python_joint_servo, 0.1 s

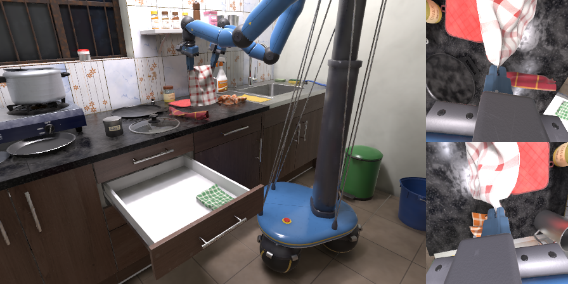R joints 6 15 114 5 -111 -65, 546 -250 1053, 30 5 -95, 83 -49 24, 2. L joints -24 43 66 13 -96 -95, 640 -91 1052, 11 -29 -95, -84 49 -25, 2. Torso joints 774. Base. Camera 215 1294 1182, 20 -91 -37, -98 -21 -4
right.servo_j([0.113, 0.258, 1.983, 0.091, -1.937, -1.128])
right.gripper.move(0.002)
left.servo_j([-0.422, 0.751, 1.145, 0.228, -1.667, -1.652])
left.gripper.move(0.002)
torso.move(0.774)
base.move(0.000, 0.000, 0.000)

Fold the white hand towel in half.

right.servo_j([0.100, 0.236, 2.013, 0.060, -1.933, -1.044])
right.gripper.move(0.001)
left.servo_j([-0.416, 0.795, 1.065, 0.244, -1.646, -1.751])
